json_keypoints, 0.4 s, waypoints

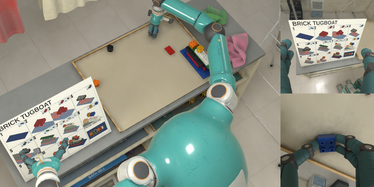R 615 -406 31, 0 2 -100, -44 90 1, 28, tips 0 -23 146, 12 22 147, -12 22 147. L 327 426 380, 73 -37 -58, -38 -92 11, 126, tips 0 75 145, 12 -74 147, -12 -74 147. Base. Camera -225 591 1720, 32 -36 -87, -68 -73 5
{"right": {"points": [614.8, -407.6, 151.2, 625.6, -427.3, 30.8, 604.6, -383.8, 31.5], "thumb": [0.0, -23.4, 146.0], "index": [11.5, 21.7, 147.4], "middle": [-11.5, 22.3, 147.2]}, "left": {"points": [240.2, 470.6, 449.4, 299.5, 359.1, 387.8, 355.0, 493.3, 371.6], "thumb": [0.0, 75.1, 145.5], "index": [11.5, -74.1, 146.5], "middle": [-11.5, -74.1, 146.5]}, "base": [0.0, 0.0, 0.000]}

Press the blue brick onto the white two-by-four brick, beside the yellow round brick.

{"right": {"points": [614.8, -407.7, 151.6, 621.7, -419.5, 31.4, 608.3, -391.9, 31.8], "thumb": [0.0, 3.7, 131.9], "index": [11.5, 0.5, 138.2], "middle": [-11.5, 1.0, 138.1]}, "left": {"points": [240.5, 470.7, 449.1, 299.8, 359.2, 387.5, 355.3, 493.4, 371.2]}, "base": [0.1, -0.1, 0.000]}
